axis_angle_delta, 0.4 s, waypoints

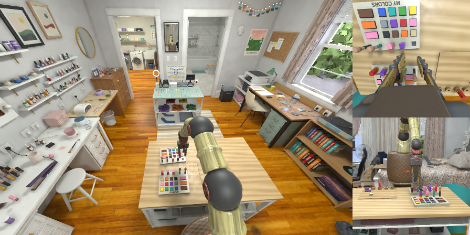R 677 -50 150, 0 0 -100, -13 -99 0, 35. Base. Camera 66 170 1092, 76 -20 -62, -25 -97 0

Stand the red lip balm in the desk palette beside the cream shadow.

position: -12.0 -9.8 0.4; rotation: 0.00 0.71 -0.70 1.1
base: 0.0 0.0 0.0
